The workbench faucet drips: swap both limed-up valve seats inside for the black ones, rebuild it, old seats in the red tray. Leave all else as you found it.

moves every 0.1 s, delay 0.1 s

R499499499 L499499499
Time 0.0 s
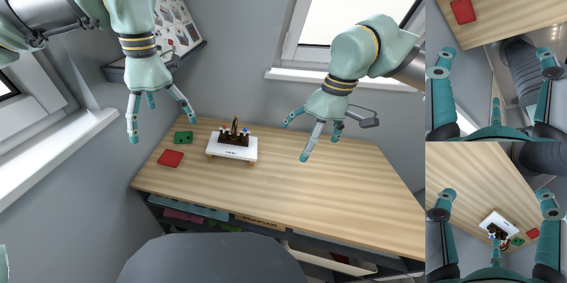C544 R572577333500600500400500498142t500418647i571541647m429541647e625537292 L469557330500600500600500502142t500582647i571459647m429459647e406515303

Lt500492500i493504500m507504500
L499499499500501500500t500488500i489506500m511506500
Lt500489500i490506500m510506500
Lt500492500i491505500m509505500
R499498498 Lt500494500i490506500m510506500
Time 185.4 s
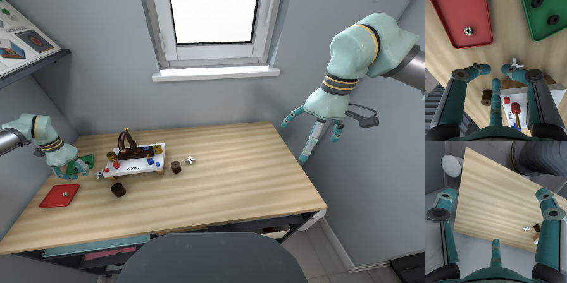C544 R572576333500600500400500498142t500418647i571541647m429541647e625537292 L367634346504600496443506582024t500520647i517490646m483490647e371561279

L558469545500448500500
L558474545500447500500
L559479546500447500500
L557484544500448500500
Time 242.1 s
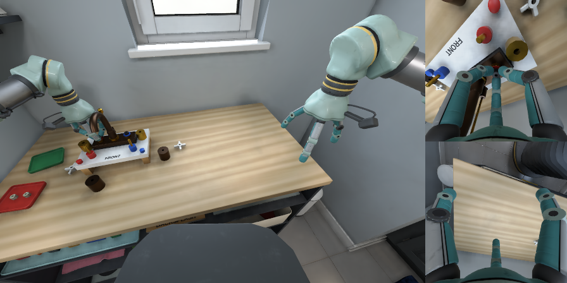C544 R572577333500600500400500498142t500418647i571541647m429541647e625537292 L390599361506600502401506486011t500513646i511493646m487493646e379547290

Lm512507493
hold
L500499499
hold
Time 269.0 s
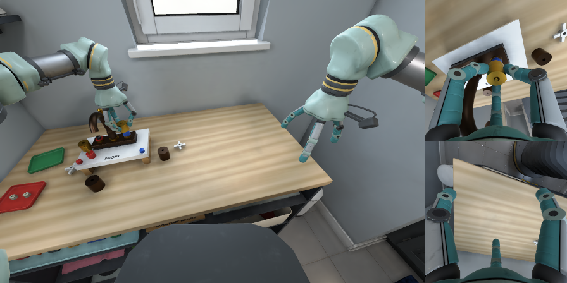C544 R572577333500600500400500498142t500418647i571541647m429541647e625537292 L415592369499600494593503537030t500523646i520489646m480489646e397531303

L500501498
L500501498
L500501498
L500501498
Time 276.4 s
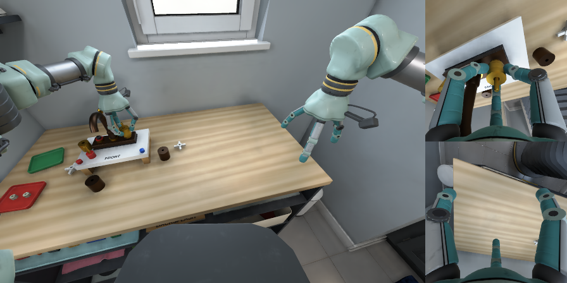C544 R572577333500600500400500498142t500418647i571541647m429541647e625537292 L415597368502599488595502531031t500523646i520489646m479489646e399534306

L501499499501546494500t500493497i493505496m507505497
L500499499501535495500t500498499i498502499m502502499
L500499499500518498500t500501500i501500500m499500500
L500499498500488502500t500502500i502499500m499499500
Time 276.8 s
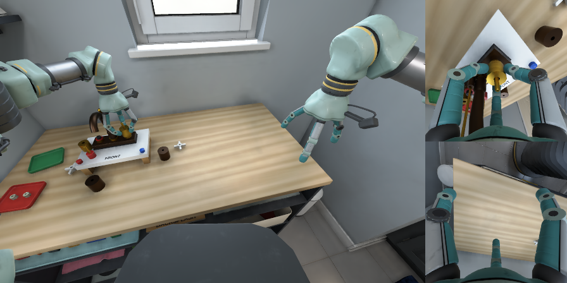C544 R572577333500600500400500498142t500418647i571541647m429541647e625537292 L415597368502599488599497490033t500524646i521488646m478489646e400533306

L500499498500462505500t500502500i502499500m499498500
L500499498500442507500
L500499498499436507500t500498500i498501501m502500500
L500499498499450506500t500497499i497502499m505502498
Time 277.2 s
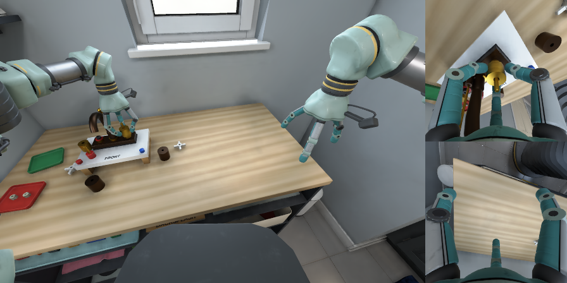C544 R572577333500600500400500498142t500418647i571541647m429541647e625537292 L415597368501599488597502525037t500526646i523487646m477487646e399534306

L500499498500474503500t500493498i491505497m510506496
L500499499500509499500t500489496i486508493m515509493
L500499499501540495500t500489495i486507493m514509493
L500498499501561492500t500490496i487507494
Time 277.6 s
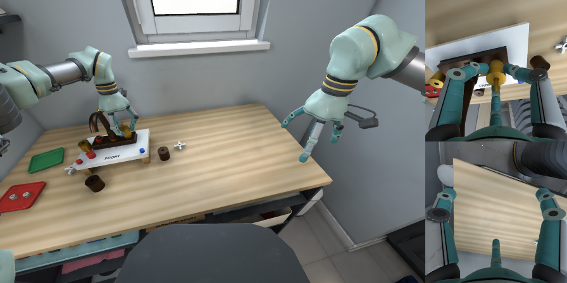C544 R572577333500600500400500498142t500418647i571541647m429541647e625537292 L415597368501599488588504547030t500523646i520489645m480488646e399534306

L501498499501565492500t500492497i491505496m511506495
L501498498501531496500t500498499i497502499m504502499
L501498498500488502500t500501500i501500500m500499500
L500498498499452506500t500502500i502499500m499499500
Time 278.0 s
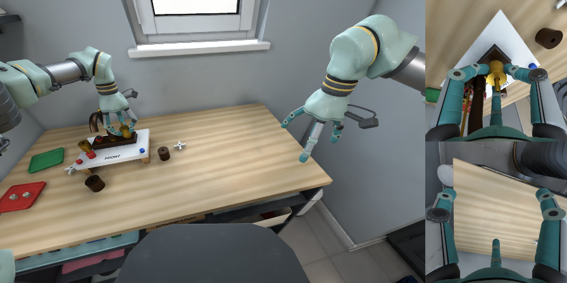C544 R572577333500600500400500498142t500418647i571541647m429541647e625537292 L415597368501599488600498497032t500524646i520488645m479488646e399533306

L500498498499436508500t500500501i500500501m501501500
L500498499499448506500t500496499i495502499m506504498
L500499498500472503500t500492497i489505496m511507496
L500499498500508499500t500490496i487507494m514509494
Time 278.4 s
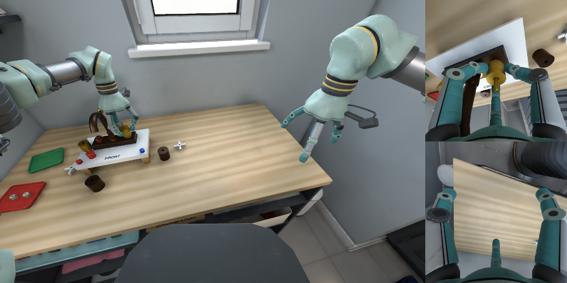C544 R572577333500600500400500498142t500418647i571541647m429541647e625537292 L415597368501599488587505550032t500524646i521488646m480487646e399534306

L500499498501540495500i487507494
L500498499501561493500
L501498499501565492500t500493498i491505497m509506496
L501498499501531496500t500498499i497502499m503502499
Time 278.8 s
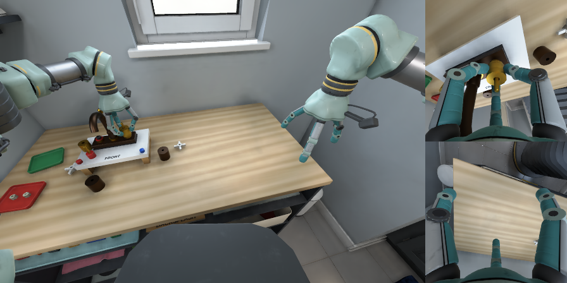C544 R572577333500600500400500498142t500418647i571541647m429541647e625537292 L415597368501599488599501517030t500524646i520489645m480488646e400533306

L501498498500488501500t500501500i501500500m500499500
L501499498500451506500t500502500i502499500m499499500
L500499498499436508500t500499500i499500500m501501500
L500499498499448506500t500495498i493503498m507505497
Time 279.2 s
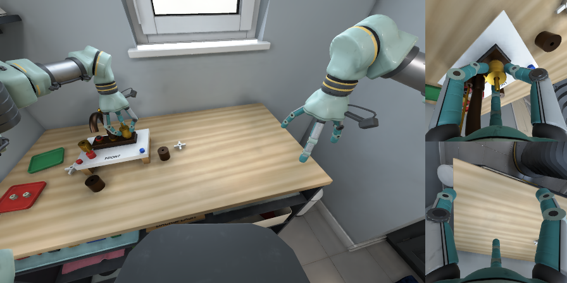C544 R572577333500600500400500498142t500418647i571541647m429541647e625537292 L415597368501599488597501523034t500525646i522488646m479487646e399534306

L500499498500472503500t500491497i488506496m512508495
L500499498500509499500
L500499498501540495500
L500499499501561493500
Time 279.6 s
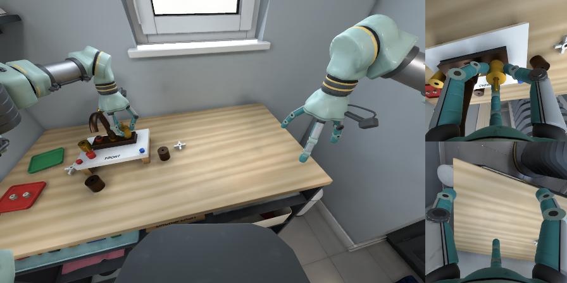C544 R572577333500600500400500498142t500418647i571541647m429541647e625537292 L415597368502599488588504547031t500523646i521489646m480488646e399534306

L500499499501564492500t500494498i492504497m508505497
L501499498500531496500t500498499i497501499m503501499
L501499498500488501500t500501500i501500500m500499500
L500499498499452506500t500502500i502499500m499499500
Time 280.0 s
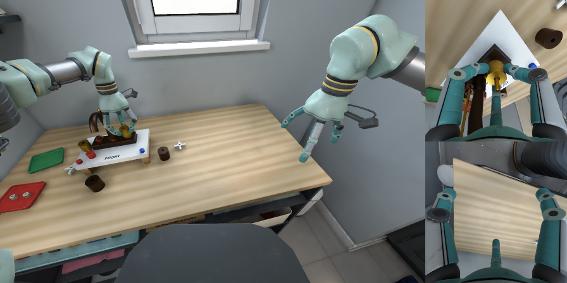C544 R572577333500600500400500498142t500418647i571541647m429541647e625537292 L415597368501599488600498497032t500524646i521489646m479488646e399533306

L500499498499436508500t500500501i499499500m501501500
L500499498499448506500t500496499i494502498m506504498
L500498499500472503500t500491497i488505496m511507495
L500499499501508499500t500491496i487506495m512508494
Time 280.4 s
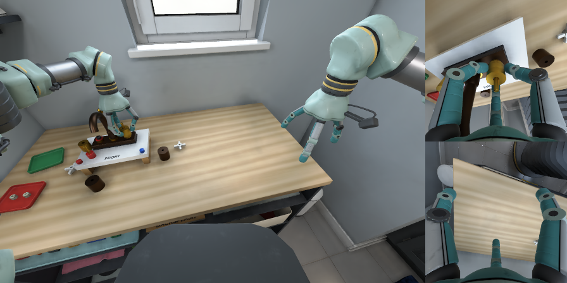C544 R572577333500600500400500498142t500418647i571541647m429541647e625537292 L415597368501599488589504546034t500525646i522488646m479487646e399534306

L500498499501540495500t500493497i489505496m510507495
L500498498501561493500t500494498i490505496m509506496
L500498498501565492500t500495498i493504497m508504497
L501498498500531496500t500498499i498501499m503501499
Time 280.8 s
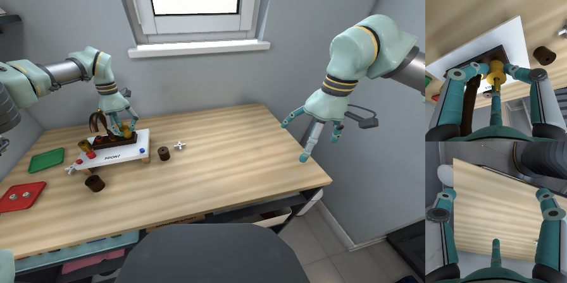C544 R572577333500600500400500498142t500418647i571541647m429541647e625537292 L415597368501599488599501517031t500524646i520489646m479488646e399533306

L501498498500488501500t500500499i501499500m500499500
L501498498499451506500t500502500i502499500m498499500
L500499498499436508500t500500501i499500500m501501500
L500499498499448506500t500496499i494503498m506504498
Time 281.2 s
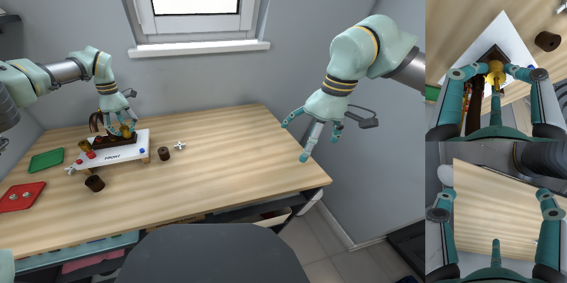C544 R572577333500600500400500498142t500418647i571541647m429541647e625537292 L415597368502599488597501523035t500525646i522488646m478487646e399533306

L500499499t500491497i489506496m511507495
Lt500491496i487506495m512508494
Lt500493497i489505495m510507495
Li489505496
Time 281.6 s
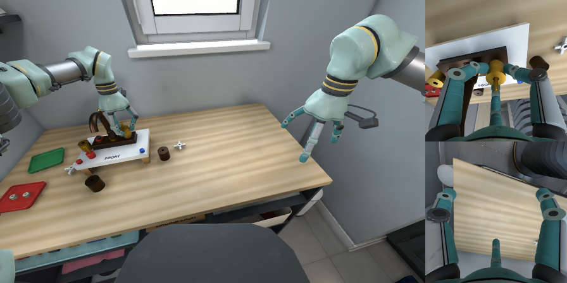C544 R572577333500600500400500498142t500418647i571541647m429541647e625537292 L415597368502599488583505556031t500523646i521489646m480488646e399534306

hold
hold
L500499498501522498500
L500499498501545495500
